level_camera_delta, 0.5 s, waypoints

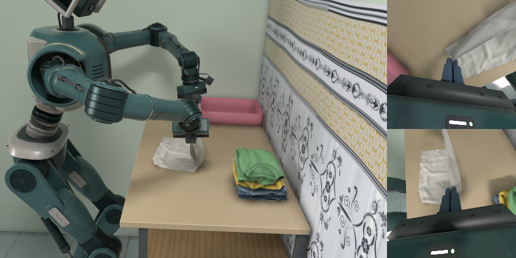R 29 529 1251, 9 69 71, 99 -9 -4, 2. L 37 529 1500, 18 98 -6, -73 9 -68, 2. Base. Camera 646, 2 37 93, 100 -6 0

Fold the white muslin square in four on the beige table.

R470511506495502494498 L470510507501502492498 B500500500
